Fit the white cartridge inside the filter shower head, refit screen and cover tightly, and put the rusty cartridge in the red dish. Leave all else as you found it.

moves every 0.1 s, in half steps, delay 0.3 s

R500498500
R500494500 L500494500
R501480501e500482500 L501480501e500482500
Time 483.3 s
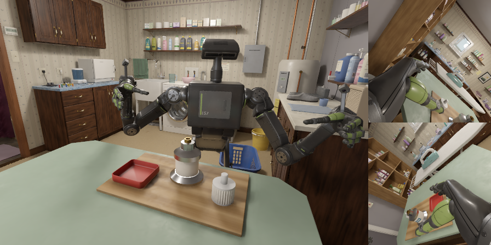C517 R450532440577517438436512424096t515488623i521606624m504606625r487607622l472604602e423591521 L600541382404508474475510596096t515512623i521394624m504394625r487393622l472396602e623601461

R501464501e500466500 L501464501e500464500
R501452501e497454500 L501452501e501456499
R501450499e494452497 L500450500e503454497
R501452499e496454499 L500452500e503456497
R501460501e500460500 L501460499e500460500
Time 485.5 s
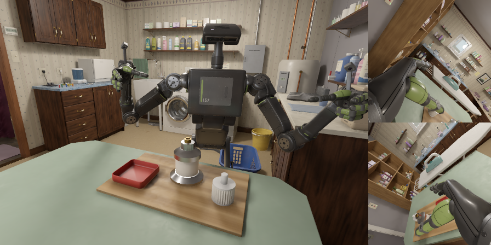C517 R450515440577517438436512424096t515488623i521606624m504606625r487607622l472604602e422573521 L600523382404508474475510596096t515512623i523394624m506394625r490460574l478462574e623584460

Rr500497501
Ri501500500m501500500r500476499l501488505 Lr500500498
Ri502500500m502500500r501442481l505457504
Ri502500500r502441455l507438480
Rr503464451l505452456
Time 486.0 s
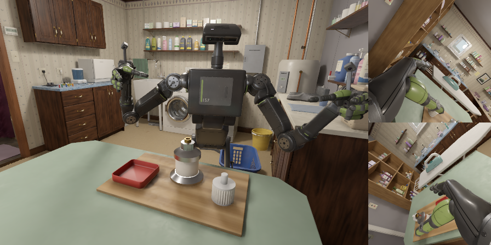C517 R450515440577517438436512424096t515488623i521606624m504606625r487604622l472604603e422573521 L600523382404508474475510596096t515512623i523394624m506394625r490460566l479461560e623584460

Rl503480459
hold
Rr500500497l500501492
Rr500500498 B501499498
Rr500500498 B505497487
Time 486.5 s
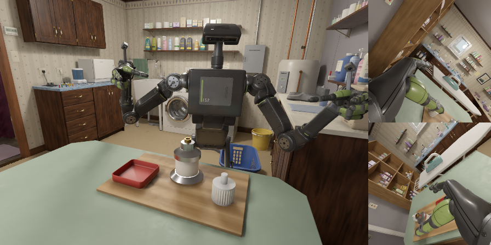C517 R450515440577517438436512424096t515488623i523606624m506606625r490539571l479538565e422573521 L600523382404508474475510596096t515512623i523394624m506394625r490460566l479461560e623584460

Rr500500498l500500499 B512493469
Rr500500498 B519489452
B522486444
B523486442
Rr500501499 B520488449
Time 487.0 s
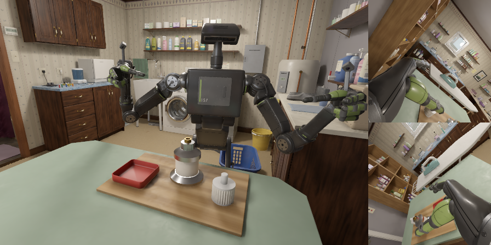C517 R441514445571517432430512430096t515488623i523606624m506606625r490539568l478539560e419573527 L585523374402508482483510598096t515512623i523394624m506394625r490460566l479461560e614584450

B514491463
B506495482
hold
hold
hold
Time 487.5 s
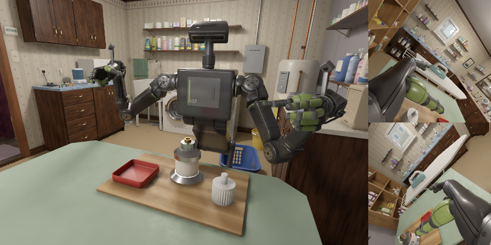C517 R421515453559517421420512442096t515488623i523606624m506606625r490540566l478539560e415573538 L552523360400509498499510599096t515512623i523394624m506394625r490460566l479461560e595584432

hold
hold
hold
hold
R501498501
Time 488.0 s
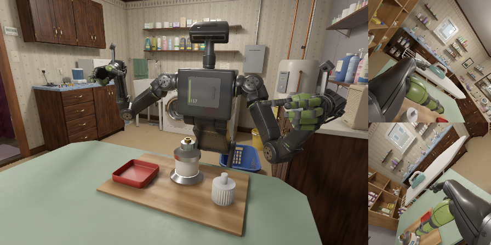C517 R421515453559517421419512442096t515488623i523606624m506606625r490540566l478539560e414573539 L553523361400508498499510599096t515512623i523394624m506394625r490460566l479461560e594584431

L501498501
Rt500502501i500497501m500498500 Lt500498501i500501501m500502500
R508488500498500476500t500508502i500493502m500496500r500500499l501500499 L499500501499500499500t500496501i500504501r500499499l500500499
R518474501495498444500t500501500i500497501m500499500r499500500l501500500 L497500503497500494500t500499500i500501500
R523466502496494419500t500513503i500494502m500495501r500500499l500500499 L493500504495502490500
R523464502498492408500t500499500i501501500m500498500r500500501l500500501 L492498506494502489500i501496499
R521466504501492402500t500499500l500500501 L488500507491502486500r500500501
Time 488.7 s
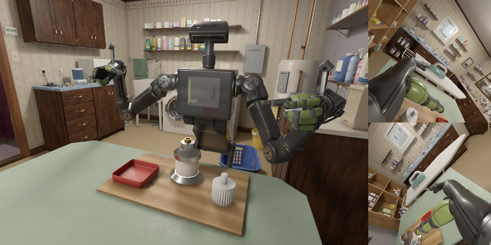C517 R423513453561508421422522442095t515492624i523601626m506604625r490540566l479539559e414574537 L552523361400509498499511599096t515509624i523399626m506395625r490460566l479461559e595584431

R520466505505490401500i500502499l501500500 L486500509490502482500l500500501
R519470506508486398500 L482500510488502481500
R517472508512482393500r500500499 L481500512488502478500
R517476508518480396500 L478500512486504476500
R517482508521478402500 L476502514485506475500
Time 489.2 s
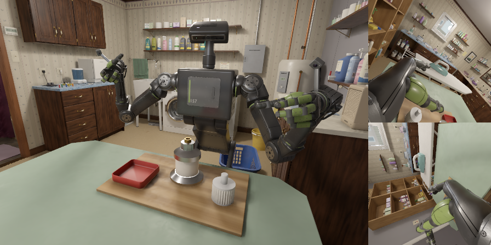C517 R428502454550455426473573438093t515493625i524601626m506601625r490540567l479539560e415575533 L549524363403523498503518598096t515511623i524397625m506396625r490459566l479461560e597582430

R519486509524474404500 L476504514485506472500
R520488511527472404500 L476504514485508472500
R523490511531472408500 L474504514486508474500
R524492512533470415500 L475504512488508475500
R526494513535468415500 L476504514486510474500
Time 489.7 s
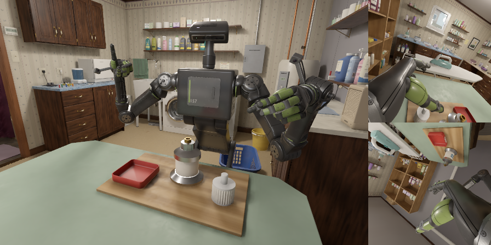C517 R431496456514438423551571452094t515493625i523601625m506602625r490540566l479539559e415575532 L543526366410543498512529595096t515511623i524396625m506396625r490459566l479461560e600578427

R529494516540464411500 L475506515488510472500
R530494517544462412500 L474506514489510473500
R530494520548460414500 L474506514489512473500
R532494522550460418500 L475508512489512473500
R532496522551462422500 L475506512489512473500
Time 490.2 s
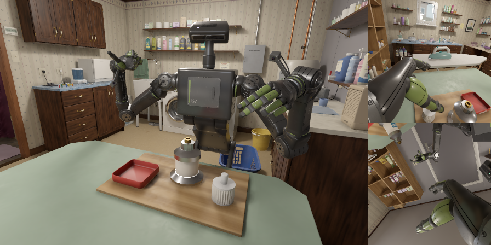C517 R438495459496469405600503495094t515493625i523601625m506602625r490540566l479539559e414573538 L535529370425567499530535589096t515511623i524396625m506396625r490459566l479461560e602571422

R529498522554464425500 L474506514491512475500
R525498520556464429500 L474508514492512473500
R493474507526472426500 L474510514492514473500
R451442487486488413500 L472510512492516473500
R420436474467502406500 L472510512494514475500
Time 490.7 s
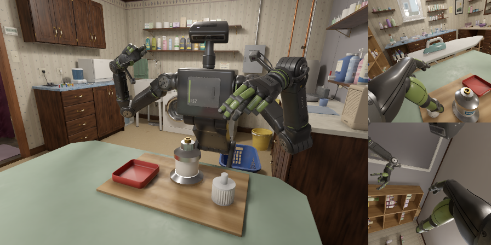C517 R446496464521508402576436511094t515493625i523601625m506602625r490540566l479539559e414570545 L529532373443582499547534581096t515511623i524396625m506396625r490459566l479461560e601564417

R406448469464508409500 L472508512495514473500
R397472461470510406500 L474510514495516473500
R392496448477510402500 L475510512495516473500
R401524430487506397500e552548409 L474510514496516475500
R419552411498500397500e547534409 L474510514498516473500
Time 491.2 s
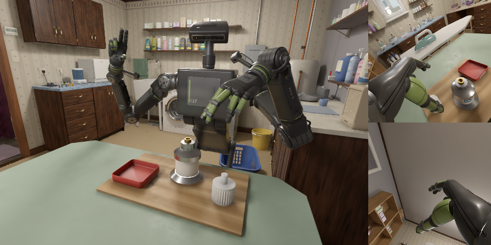C517 R432483461530476408505404527094t515493625i523601625m506602625r490540566l479539559e420581538 L522535376465594500565524572096t515511623i524396625m506396625r490459566l479461560e596557412

R453572398510496405500e540522417 L472512515498516476500
R489584391521490419500e533510421 L471514517498518482500
R529586387532484428500e530502424 L471514517498520484500e486480492
R564588385539476438500e530496421 L474514516498518487500e490478493
R590580395542472452500e530492424 L475512515500516492500
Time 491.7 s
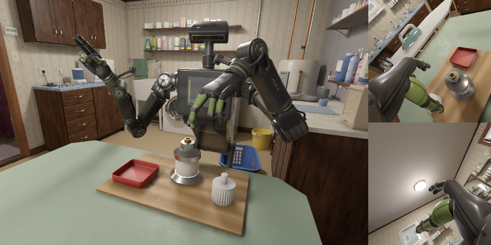C517 R406494437491460409422446532094t515493625i523601625m506602625r490540566l479539559e435593510 L514539380491600500581507558096t515511623i524396625m506396625r490459566l479461560e586548407

R606572410543470463500e530488430 L476514514500516497500
R615558430543468475500e529484434 L481510512500514500500
R623550445542466482500e509476443 L482510513500512500500
R627544460541466489500e497470451 L483508512500512500500
R632542473541464494500e491464451 L486506509500510500500
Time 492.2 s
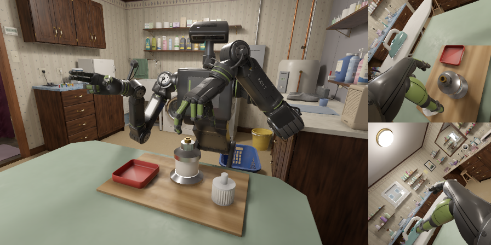C517 R424517410500494400401483501094t515493625i523601625m506602625r490540566l479539559e442592494 L508543383500600500589500545096t515511623i524396625m506396625r490459566l479461560e583546406

R637554486534472499500e497474462 L490504507500506500500
R636572498527484503500e502486477 L495504506500504500500
R633586507520492505500e511496488 L496500504499504501500
R623596509517496505500e535514497
R604598509e546532515 L500498503500500500500
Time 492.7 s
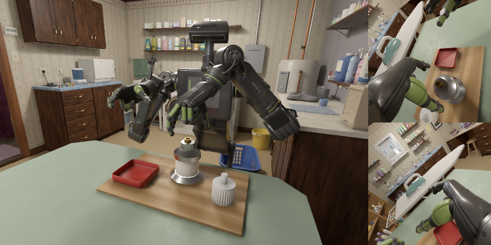C517 R465535399531531410405499468094t515493625i523601625m506602625r490540566l479539559e444584479 L503546386500600500593500536096t515511623i524396625m506396625r490459566l479461560e580547407

R577592509e538538533
R553580505e524532536
R540566504e517524529
R524544503e511514521
R509516503e503504508
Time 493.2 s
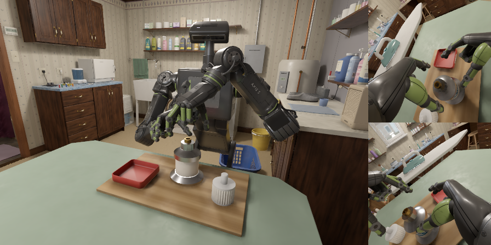C517 R492559401532540414406500466094t515493625i523601625m506602625r490540566l479539559e452590482 L503547386500600500594500535096t515511623i524396625m506396625r490459566l479461560e580548407

R500500503501500501500
hold
hold
hold
hold
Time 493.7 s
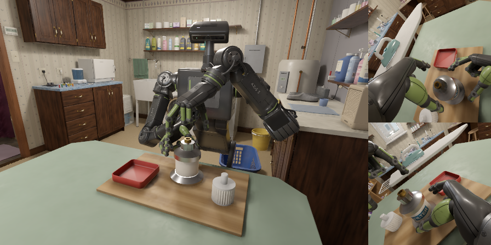C517 R498569401532541414406500465094t515493625i523601625m506602625r490540566l479539559e455593487 L503546386500600500594500535096t515511623i524396625m506396625r490459566l479461560e580548407

R497494503 L499496504
hold
L499496504
hold
hold
R504506487
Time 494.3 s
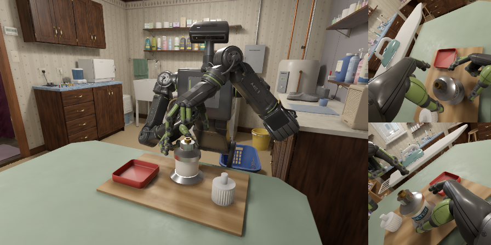C517 R497568401532541414406500465094t515493625i523601625m506602625r490540566l479539559e455593486 L503546386500600500594500535096t515511623i524396625m506396625r490459566l479461560e580547407

R508514471
R509516464
R510514466
R512514470499500499500
R512514473
R510512474e507492484
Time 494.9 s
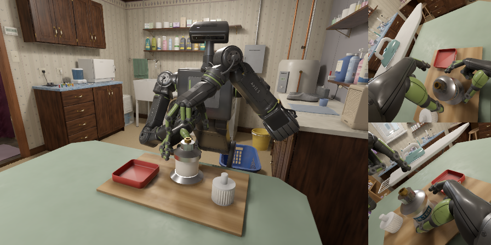C517 R499571395532541414406500465094t515493625i523601625m506602625r490540566l479539559e457593484 L503546386500600500594500535096t515511623i524396625m506396625r490459566l479461560e579547407

R508510477
R504504487
hold
hold
hold
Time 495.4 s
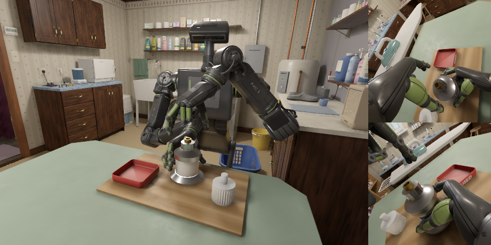C517 R501575387532540414406500465094t515493625i523601625m506602625r490540566l479539559e459592481 L503546386500600500594500535096t515511623i524396625m506396625r490459566l479461560e579547407

hold
hold
Rt500504500i500495500m500495500 L499510501
L499524501
Rt500504500i500496500m500495500 L499530501
Rt500503500i500496500m501495500 L497532500
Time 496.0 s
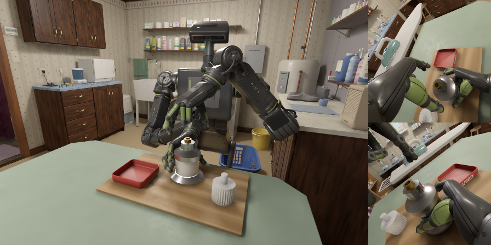C517 R502575387532540414406500465093t515493625i523601625m506601625r490540566l479539559e459591481 L503546386500600500594500535096t515511623i524396625m506396625r490459566l479461560e579547407

Rt500504500i500496500m501495500 L497532500
Ri500496500m500495500 L497532500
Rt500503500i500496500m500495500 L499526501
Rt500503500i500496500m500495500 L499520501
Rt500503500i500496500m500495500 L499514501
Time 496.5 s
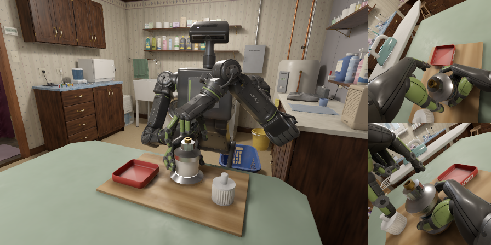C517 R502575387532540414406500465077t515500625i523593626m507593625r490540566l479539559e459591481 L503555386500600500594500535096t515511623i524396625m506396625r490459566l479461560e581553408

Rt500503500i500496500m500501500 L499514501
Rt500503500i500496500m500501500 L500514503
Rt500503500i500501500 L500514503
R500500503t500503500 L500514503
R500502503t501519499i500489500m500489499r500500499l500500499 L499512501
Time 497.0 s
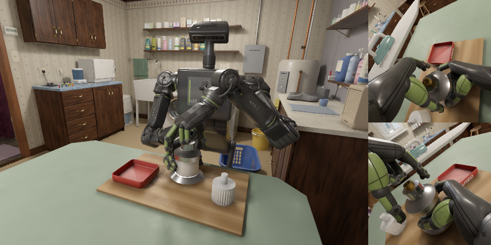C517 R501575387532540414406500465069t515504625i523587625m506590625r490540566l479539559e459591481 L503562385500600500594500535096t515511623i524396625m506396625r490459566l479461560e583557410

Rt502541492i499476498m499478496r500500497l500500498 L499506501
Rt504556481i498467494m499470492l500500497
Rr500500497
Rt504557479i497466493m499468491r500500497l501501497
Rr500500497 Lt500491501i500504500m500505500
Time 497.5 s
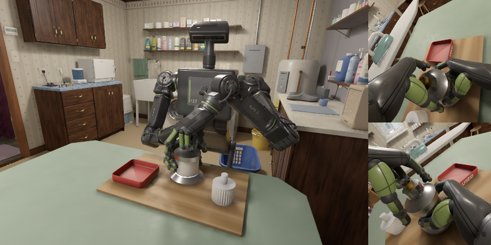C517 R502576387532540414406500465063t516509625i524586626m506588625r490540564l479539557e459592481 L503565385500600500594500535096t515511623i524396625m506396625r490459566l479461560e584558411

Rr500500497l501501498
Rr500501497l500500498 Lt500492501i500505500m500505500
Li500505500m500505500
Rr500501498l500500498 Lt500499500i500505500m500505500
Li500505500m500505500
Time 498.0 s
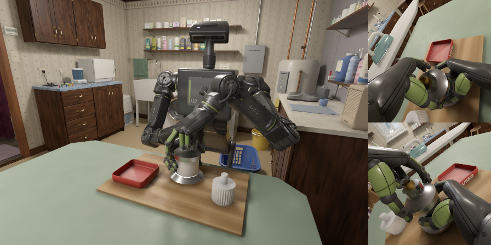C517 R502576387532540414406500465063t516509625i524586626m507588625r490540560l479540554e459592481 L503564385500600500594500535088t515503624i524401625m506400625r490459566l479461560e584558411

Li500505500m501505500
Rr499501499l500501499 Li500505500m501505500
Li500501500m500505500
L499498504i500499500m500505500
Rr500501499l500501500 Lt500489501i500505500m500503500r500500499l500500499
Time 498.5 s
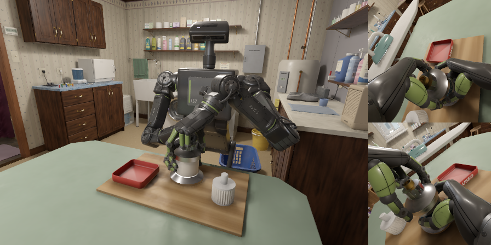C517 R502576387532540414406500465063t516509625i524586626m507588625r490542557l479541551e459592481 L503565385500600500594500535080t515503624i524409625m507409625r490459566l479461560e584558411

Lt501470500i499514500m500512498r500500497l501499498
Lt502454495i498523499m500520496l501500497
Lt503450493i498525499m500523496r500500497l501499497
L499498501500498500500t503450492i498526498m500524495r500500497
L500496503500488500500r500500497l500500498
L500496503500476500500r500500497l500500498
L500496503499462501500r500500497l500500498
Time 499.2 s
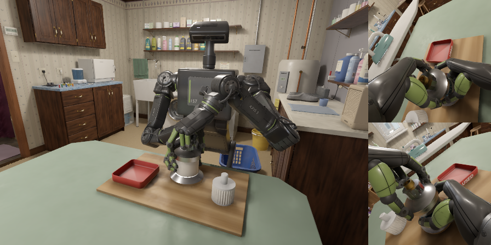C517 R502576387532540414406500465063t516509625i524586626m507588625r490543556l478542551e459592481 L503565385500600500593500536075t515500624i524410625m506411625r490459562l479460556e584558411

L500496500499448501500t509450492l500499498
L500496500500424500500t513450492m498525495r499499497l500499498
L500496500499406499500
L499496501499396499500t514450491l500499498e450474489
L496496504500394500500e454436476
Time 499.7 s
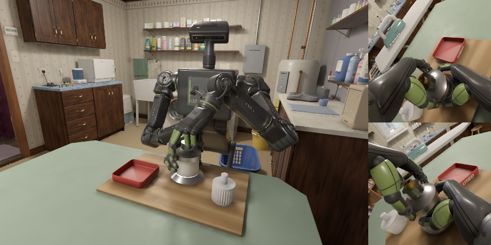C517 R502576387533540415407500464063t516509624i524586626m507588625r490543556l478542551e459592481 L503565386500600501570500571074t509500624i526411625m508411625r490459558l479460553e581559411

L494496503499404501500t507449491i497525498m500523495r500499499l500499499e472390466
L494496503497414500500e476354467
L497498500499414499500e465348481
L499498499500404500500e443352502
L501496496497412500500e441392513
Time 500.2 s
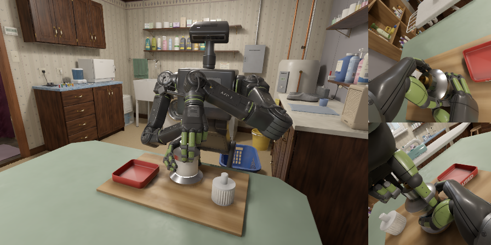C517 R501575387532540414406500465063t516509624i524586626m507588625r490543556l478542551e459592481 L503565386500600500495500600075t516501624i523410625m505412625r490458556l478458551e573546407

L500494494497448500500e464442513
L501496496
Lt506449492r500499499
hold
Lt503468499i499515500m501514498
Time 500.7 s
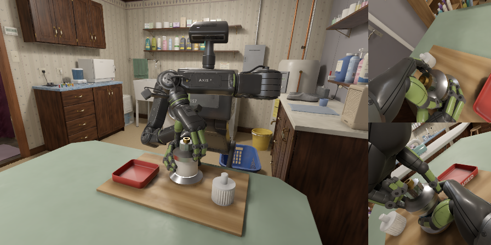C517 R501575387532540414406500465063t517509625i524586626m507588625r490543556l478542551e459591481 L502564386500600500435500576075t515501624i523411625m505412625r490458556l478458551e562515406

Lt501494501i500502500m500502500r500501500
Lt500501500i500498500m500498500e499490501
Lt501502500i500496500m500496500
Lt502504500i500490500m500489500r500500502l500501501
Li500492500m501491500r500501504l500500503
Lr500501507l500501504
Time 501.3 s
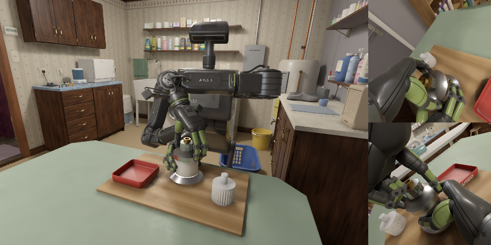C517 R501576387532540414406500465063t516509625i524586626m507588625r490543556l478542551e459592481 L503564386499600500435500576079t514505624i523411625m505411625r490458556l478458551e562514406

Lt500500501l501503504
Lt500499501r500501504l501502504
Lr500500502l501501504e499492501
L500492503r500500502e499478504
L500480503t500499500r500500502e499466507
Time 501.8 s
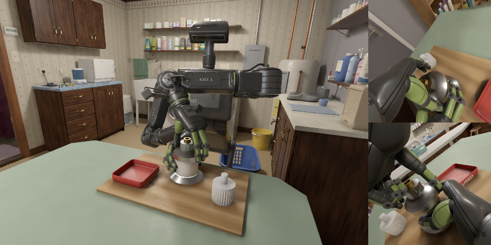C517 R501576387532540414406500465063t516509625i524586626m507588625r490543556l478542551e459592481 L503564385500600500435500576093t515509624i523401626m506401625r490459562l478460555e562514406

L500468503l500500501e499458510
L501466501t500498500e498458511
L501472501e499466510
hold
hold
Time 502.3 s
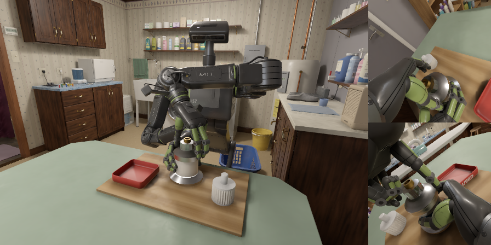C517 R501576387532540414406500465063t516509625i524586626m507588625r490543556l478542551e459592481 L503561386500600500435500576091t515507624i523401626m506401625r490460566l479461559e562507408

L500498503
hold
L500498503500508500500t500491500i500509500m500509500e504492501
L500498506500530500500t500488500i500512500m500512500e520474505
L502498507501556499500t500489500i501511500m500512500
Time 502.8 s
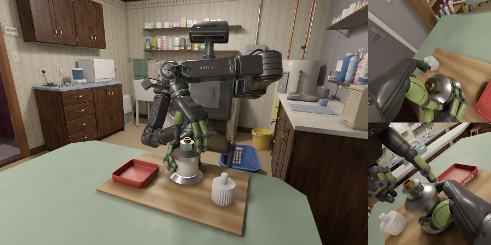C517 R501576387532540414406500465063t516509625i524586626m507588625r490543556l478542551e459592481 L503557386500600500435500576089t515505624i523401626m506401625r490460566l479461560e562502409

L503498506501580499500t500489500i501511500m500511500e568488495
L502498504500594500500t500493500i500503500m500504500
L500498503500600500500t499500500i500501500m500502500
L500500503503602500500t500497500i500503500m501502500
L500500500503602500500t501485498i499509499m500509498r500500499l500500499
